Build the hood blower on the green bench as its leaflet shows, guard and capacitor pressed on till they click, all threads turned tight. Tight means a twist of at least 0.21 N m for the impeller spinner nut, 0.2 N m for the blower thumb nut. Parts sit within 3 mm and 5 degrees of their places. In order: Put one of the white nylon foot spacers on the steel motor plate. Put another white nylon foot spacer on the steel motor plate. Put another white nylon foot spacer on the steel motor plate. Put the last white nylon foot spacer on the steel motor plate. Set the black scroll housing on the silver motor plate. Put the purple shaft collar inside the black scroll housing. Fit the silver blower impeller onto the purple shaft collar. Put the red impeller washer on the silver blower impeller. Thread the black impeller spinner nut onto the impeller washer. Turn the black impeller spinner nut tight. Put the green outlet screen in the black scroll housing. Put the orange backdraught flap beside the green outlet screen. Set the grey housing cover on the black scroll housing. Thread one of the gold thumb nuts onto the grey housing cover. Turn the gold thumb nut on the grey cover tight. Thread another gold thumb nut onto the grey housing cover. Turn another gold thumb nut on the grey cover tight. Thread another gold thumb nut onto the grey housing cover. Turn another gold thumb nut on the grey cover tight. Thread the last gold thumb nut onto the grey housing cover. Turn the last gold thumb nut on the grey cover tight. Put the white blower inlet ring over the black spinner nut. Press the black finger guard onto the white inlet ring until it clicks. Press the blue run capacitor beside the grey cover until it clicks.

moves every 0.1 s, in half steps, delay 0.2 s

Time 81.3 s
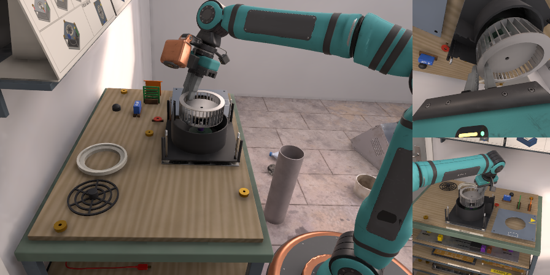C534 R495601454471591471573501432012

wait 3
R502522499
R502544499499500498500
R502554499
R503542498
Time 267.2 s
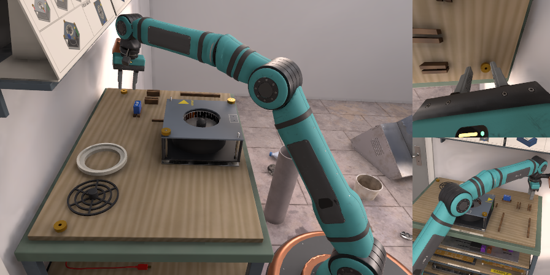C534 R433628520489599500405490469041

R502494499501500497500
hold
hold
R501498497
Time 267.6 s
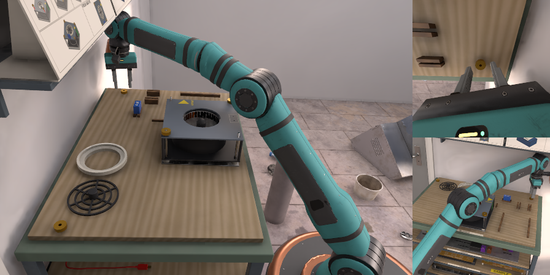C534 R430627522499600500405500470041

hold
hold
R503512498
R503524498
R503530498
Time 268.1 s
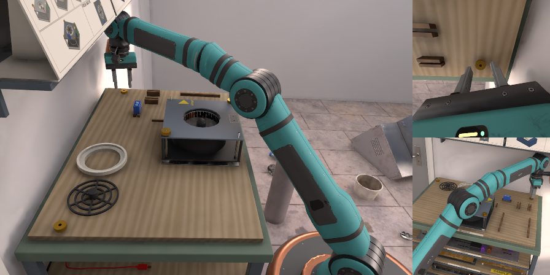C534 R430627521500600500405500470041

R503524498500502500500
R502512499
hold
hold
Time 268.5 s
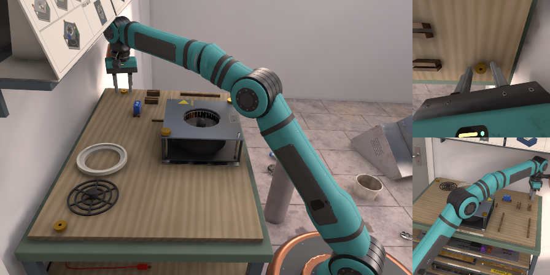C534 R430632522500600500405500470041

R503498498500500500478
hold
hold
hold
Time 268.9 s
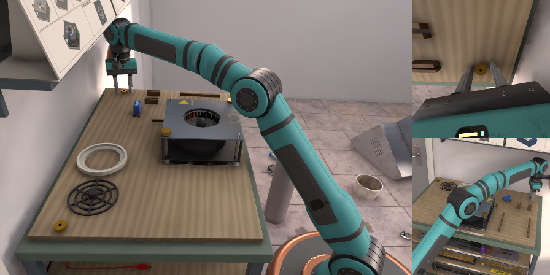C534 R430633522500600500404500471029

R501496497
R501496497500500500493
R501496497500500500504
hold
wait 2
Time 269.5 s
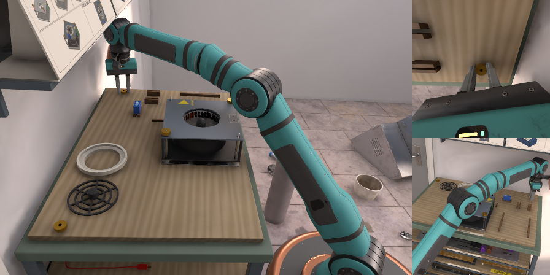C534 R430633522500600500404500471024

hold
R507488500501496502500
R515478505501490509500
R536470515501474521500
R558468524503456534500
R584464531508432542500
R599460529515416545500
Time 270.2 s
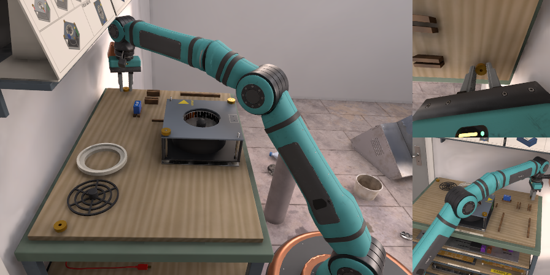C534 R434630523493600500408494461024

R606454520523406540500
R603450505529404534500
R597446488535402525500
R589446471538402518500
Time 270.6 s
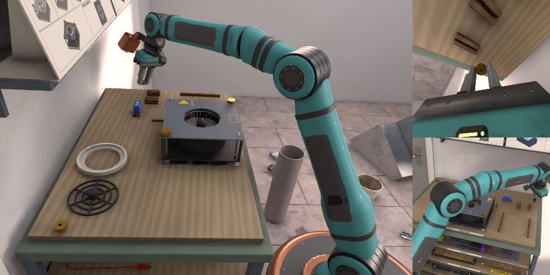C534 R450624528468595499442480421024

R579444456539404513500
R570446443541404509500
R560446435543406503500
R553448428543406501500
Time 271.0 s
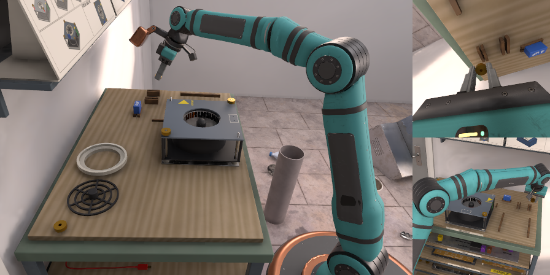C534 R467614521458591498506501400024

R547450422542406494500
R544452417541404493500
R541454412540402488500
R538454408538402485500
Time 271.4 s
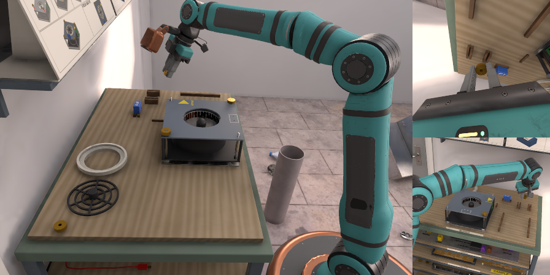C534 R474606510459591499554523419024

R539456401536402479500
R537460395531400475500
R534466387528400470500
R528476384522404467500
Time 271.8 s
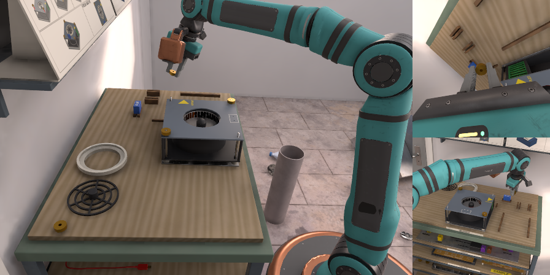C534 R481599494469595499591529470024

R512492393515416464500
R495508408509430466500
R482518435506450472500
R481518460503468479500
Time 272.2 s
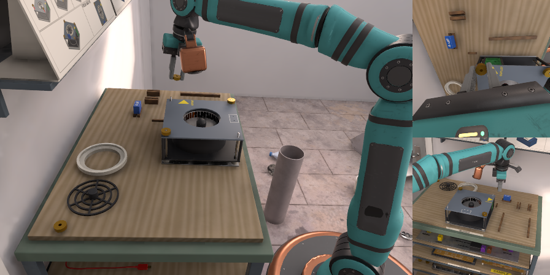C534 R485596475488599500595511528024

R487510480
R496504491500494496500
R500498496
hold
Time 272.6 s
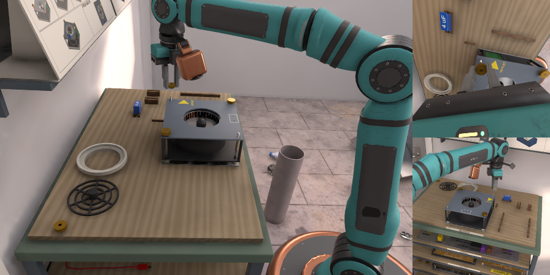C534 R482599469500600501589499545024

hold
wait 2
R501500497
R502504496
R502508496
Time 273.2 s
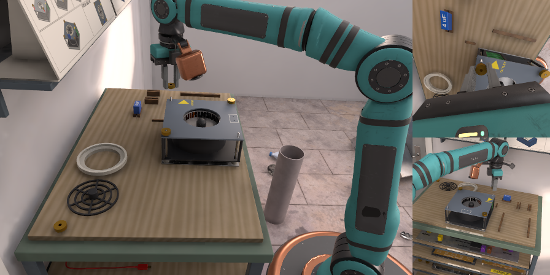C534 R482599468500600500589500546024

R502510496
R501510497
R501510497
R502510499
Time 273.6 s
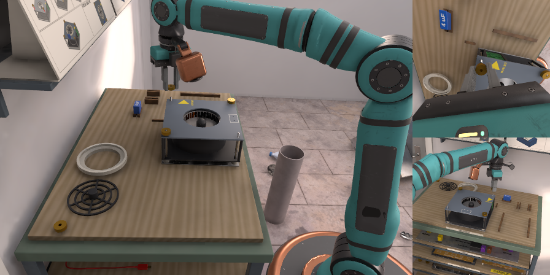C534 R482601468500600500589500546024

R503510498
R503510498
R501510497
R501512497
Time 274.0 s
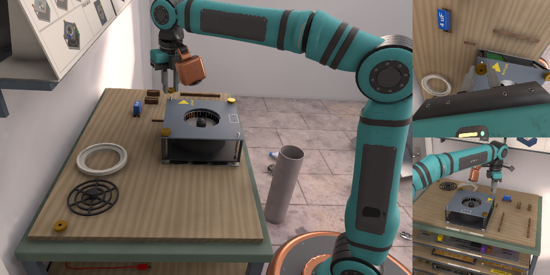C534 R482603468500600500589500546024

R502512499
R503510498
R503510498
R501510497
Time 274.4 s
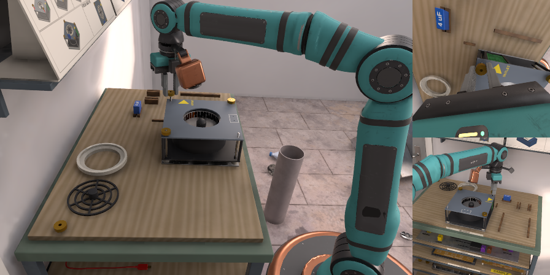C534 R482606468500600500589500546024

R501510497
R502510499
R503510498
R502508499
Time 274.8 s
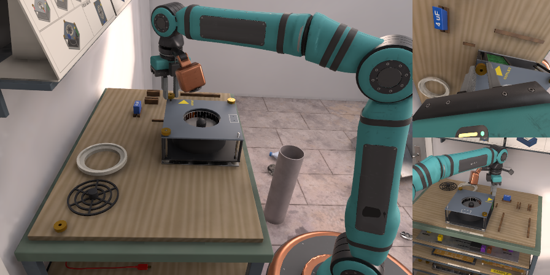C534 R482608468500600500589500546024

hold
R502498499
hold
hold
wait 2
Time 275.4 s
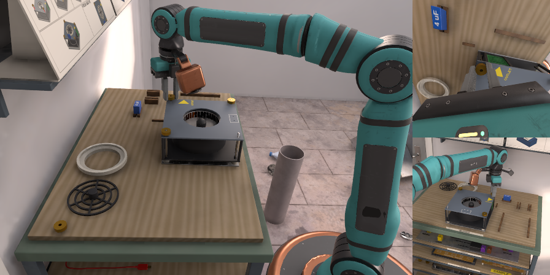C534 R482609468500600500589500546023

hold
R502498499500546500500
R502498499500592500500
R502498499500626500500
R502498499500632500500
R502498499500634500500
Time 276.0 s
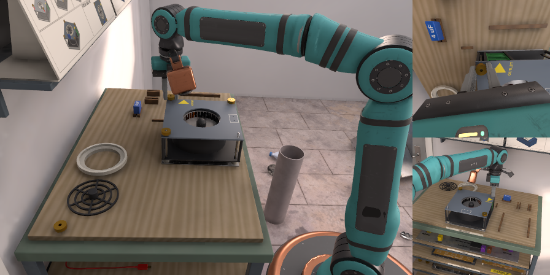C534 R482609468500600500599500514023

R502498499500634500500
R501498497500634500500
R501498497501634502500
R501498497501634502500
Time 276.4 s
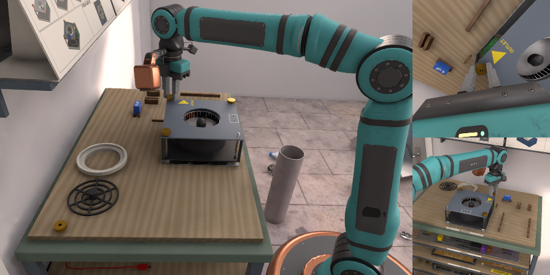C534 R482609468500600500578500437023

R502498499501634502500
R502498499501634502500
R500498500503634501500
R500498500502634499500
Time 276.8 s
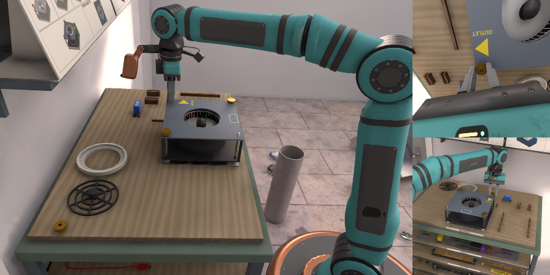C534 R482609468500600500507500400023

R500498500502634499500
R500498500503634501500
R500498500503634501500
R500498500503634501500
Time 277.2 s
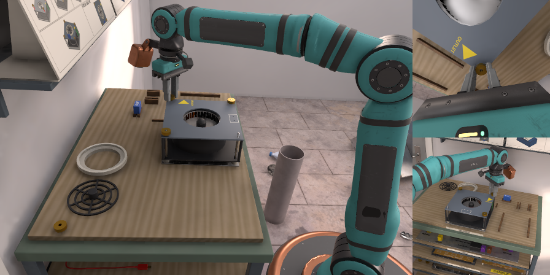C534 R482609468500600499432500427023

R500498500503634501500
R502498499502634499500
R502498499502634499500
R502498499502636499500
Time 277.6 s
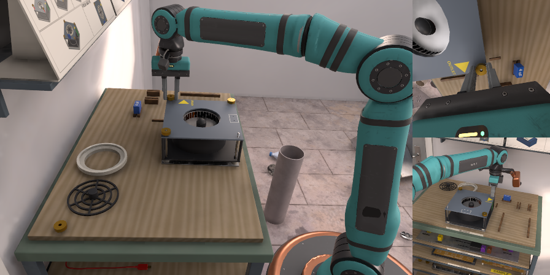C534 R482609468500600500400500501023

R502498499502636499500
R502498499502634499500
R502498499502634499500
R502498499502634499500
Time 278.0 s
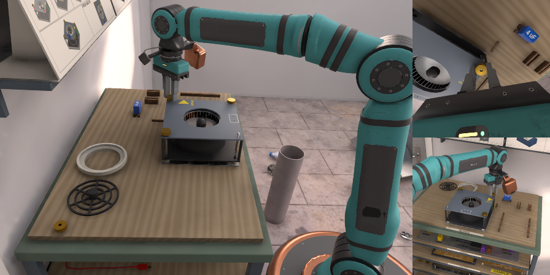C534 R482609468500600500433500574023

R502498499500626500500
R502498499500588500500
R502498499500544500511
hold
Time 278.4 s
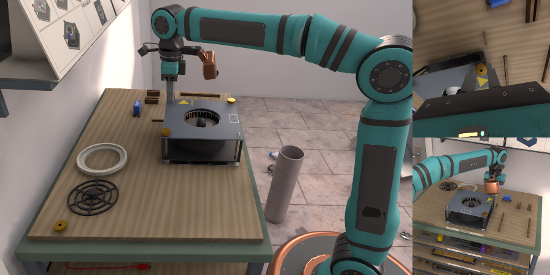C534 R482609468500600500506500600023

hold
hold
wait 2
R503496498500484500500
R503496498500464500500
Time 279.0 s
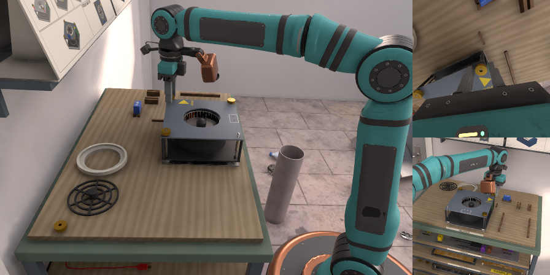C534 R482609468500600500517500599034

R503496498500430500500
R501496497500400500500
R501496497500380500500
R501498497500374500500
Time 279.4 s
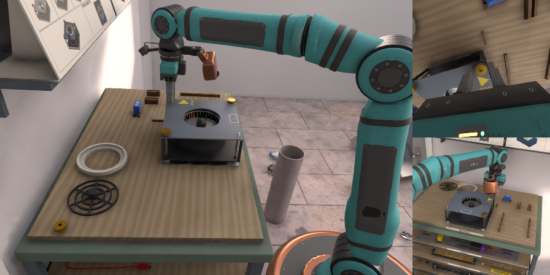C534 R482609468500600500498500600034

R503498498500372500500
R503498498501372502500
R503496498501372502500
R502496496501372502500
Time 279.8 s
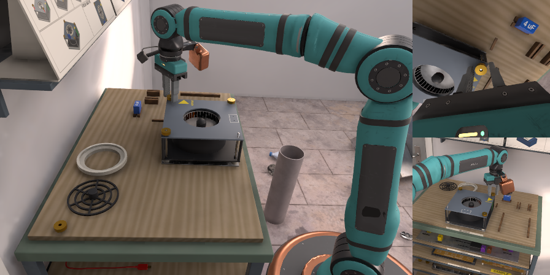C534 R482609468501600500430501572034

R501496497500372500500
R501498497500372500500
R502498499500372500500
R503498498500372500500
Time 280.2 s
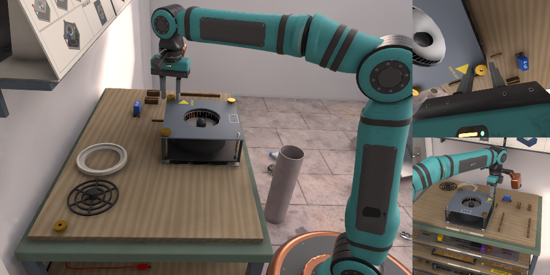C534 R482609468500600500400500501034

R503496498500372500500
R502496499500372500500
R502496499500372500500
R502498499498372501500
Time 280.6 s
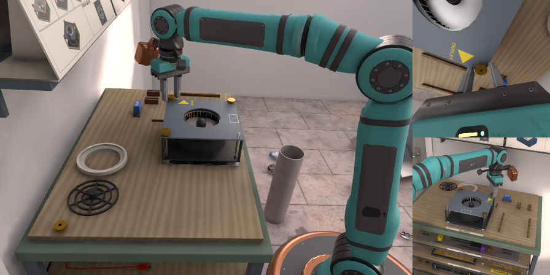C534 R482609468501600500429501430034

R502498499498372501500
R502498499500372500500
R501496497500372500500
R502496496500372500500
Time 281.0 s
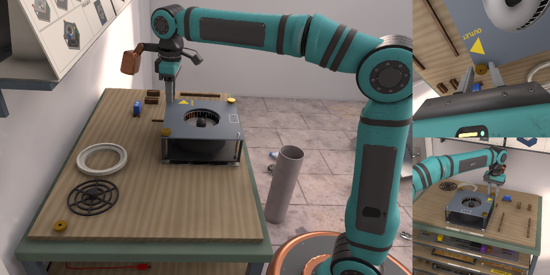C534 R482609468500600500500500400034

R503496498499372498500
R503498498499372498500
R502498499499372498500
R501498497500372500500
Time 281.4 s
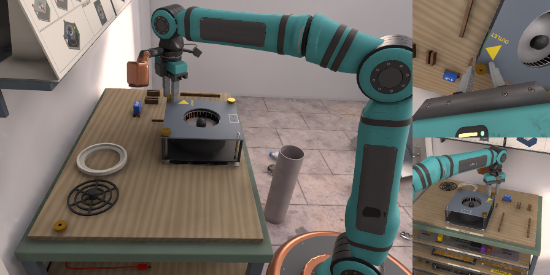C534 R482609468500600501571500429034

R502496499500372500500
R501496497500372500500
R502496499499372498500
R501498497499380498500
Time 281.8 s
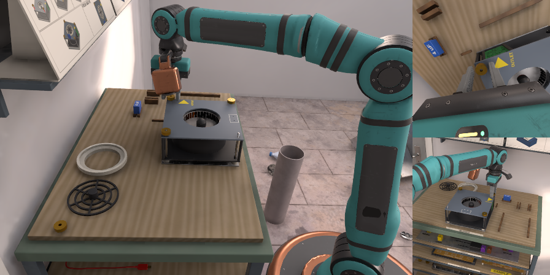C534 R482609468500600501600500500034

R502498499500416500500
R502498496500458500500
hold
R502496496502498499485
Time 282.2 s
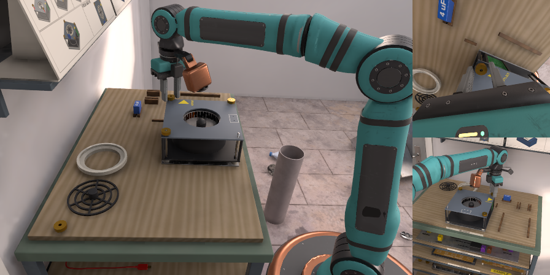C534 R482609468500600500575500566034

R502498499
hold
R502498499500502500500
hold
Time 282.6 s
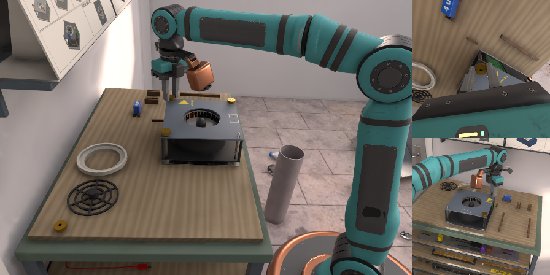C534 R482609468500600500571500570024

R502498499500500500493
R502498499500500500504
hold
hold
hold
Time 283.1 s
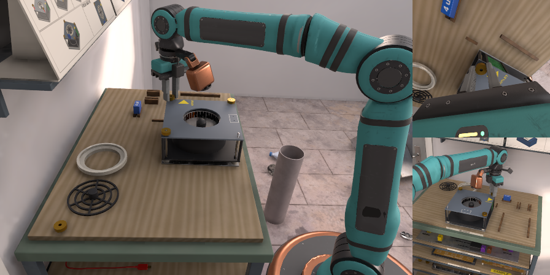C534 R482609468501600500572500570024

hold
R502498499501544502500
R502498499501590502500
R502498499501624502500
R502498499500630500500
R502498499500630500500
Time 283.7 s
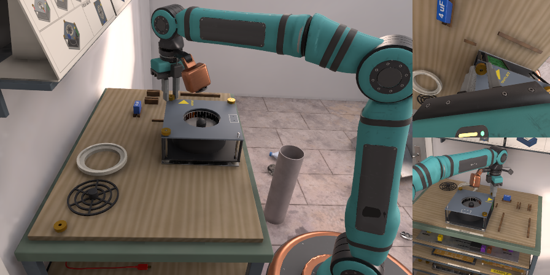C534 R482609468500600500586500552024

R502498499501630502500
R502498499501632502500
R502498499501632502500
R502498499501632502500
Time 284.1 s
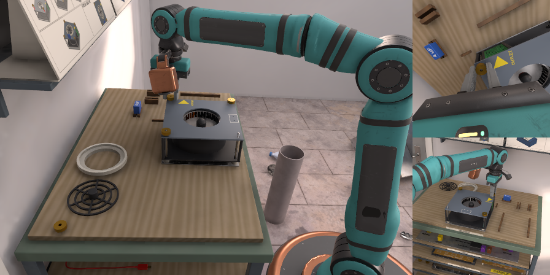C534 R482609468500600500597500475023

R502498499503630501500
R502498499502632499500
R502498499502632499500
R502498499501632502500
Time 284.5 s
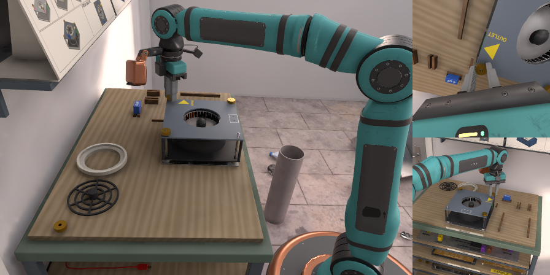C534 R482609468500600500548500412023

R502498499501630502500
R502498499503630501500
R502498499503632501500
R502498499503632501500
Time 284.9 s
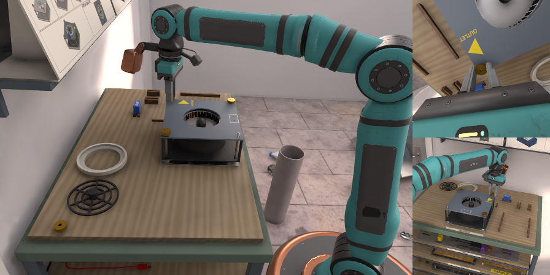C534 R482609468500600500470500405023

R502498499503632501500
R502498499502630499500
R502498499502632499500
R502498499502632499500
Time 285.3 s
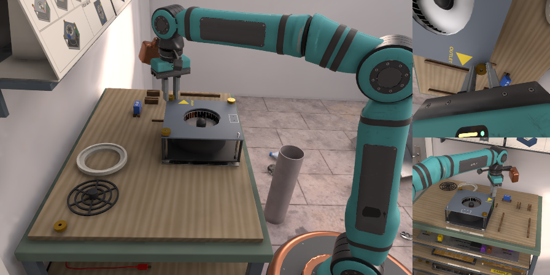C534 R482609468500600500410500456023

R502498499502632499500
R502498499502630499500
R502498499502630499500
R502498499502632499500
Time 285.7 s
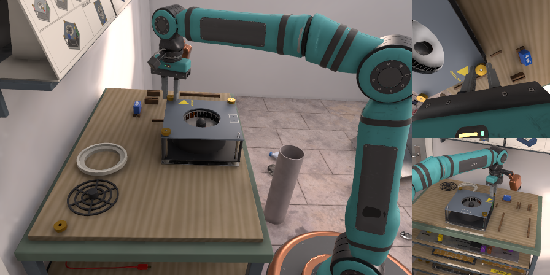C534 R482609468500600500406500534023

R502498499500632500500
R502498499500632500500
R502498499500624500500
R502498499500586500500
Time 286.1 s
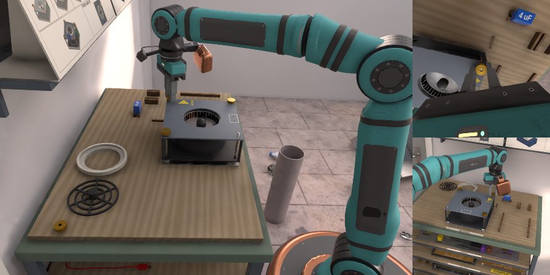C534 R482609468500600500460500592023

R502498499500544500511
hold
hold
hold
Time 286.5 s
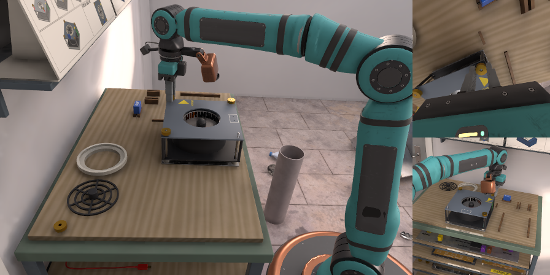C534 R482609468500600500516500599023

hold
hold
R502496496500454500500
R502498496500410500500
R502498496500376500500
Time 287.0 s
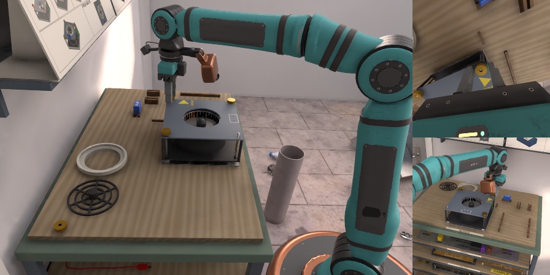C534 R482609468500600500517500599034

R502498499500370500500
R502496499500368500500
R502496499500368500500
R502496496500368500500
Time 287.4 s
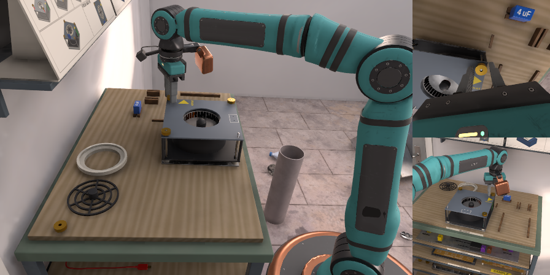C534 R482609468500600500447500585034

R502498496500368500500
R503498498500370500500
R502498499501370502500
R502496499501370502500
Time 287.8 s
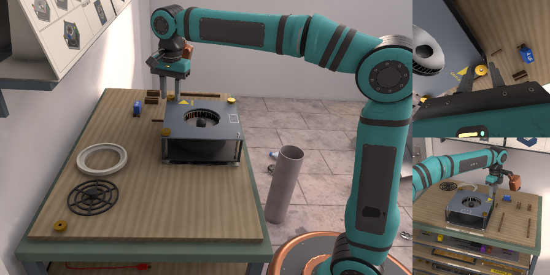C534 R482609468501600500402501520034

R502496499500368500500
R503496498500368500500
R502498499500368500500
R502498496498368501500
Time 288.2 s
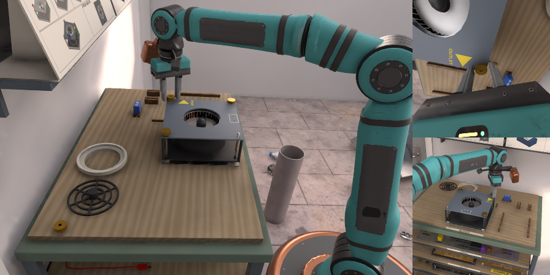C534 R482609468501600501417501444034

R501498497500370500500
R502498499500370500500
R502496499500370500500
R503496498499368498500
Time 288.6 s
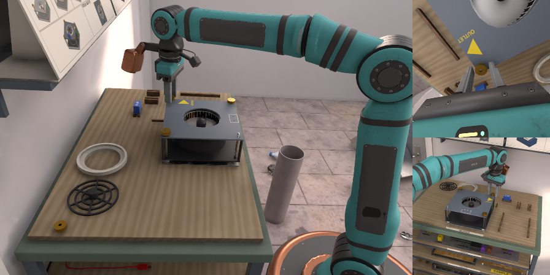C534 R482609468500600501484501401034

R503496498499368498500
R502498499499368498500
R502498499498368501500
R501498497500370500500
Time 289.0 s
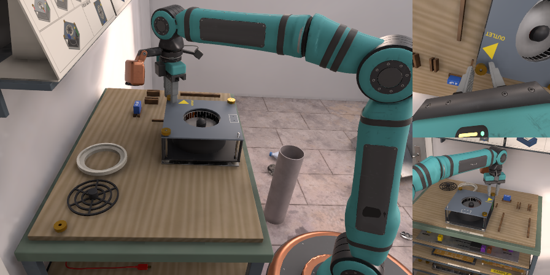C534 R482609468500600501560500420034

R501496497500370500500
R501496497499370498500
R502496499499368498500
R502498499499368498500
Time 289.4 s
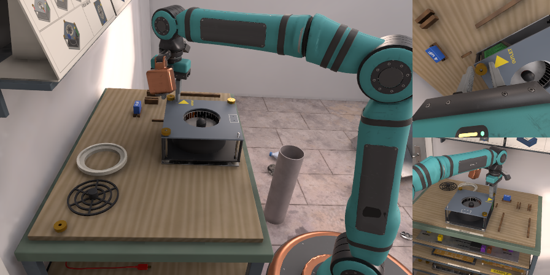C534 R482609468500600501600500498034

R503498498500376500500
R502498496500414500500
R502496496502456499500
R501496497
